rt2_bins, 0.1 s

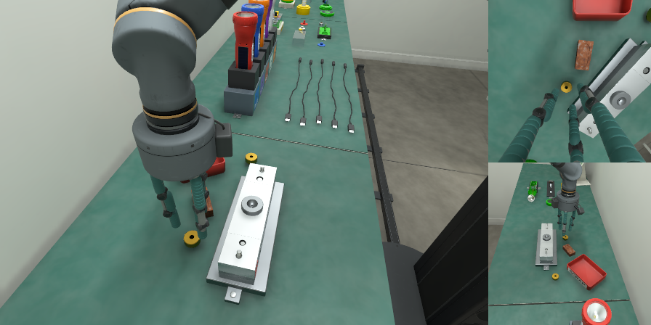R 618 293 73, -2 -1 -100, -19 -98 1, 45. Camera 472 563 462, 16 -73 -66, -97 -24 2

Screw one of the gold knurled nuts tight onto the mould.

0 128 129 126 128 128 128 166
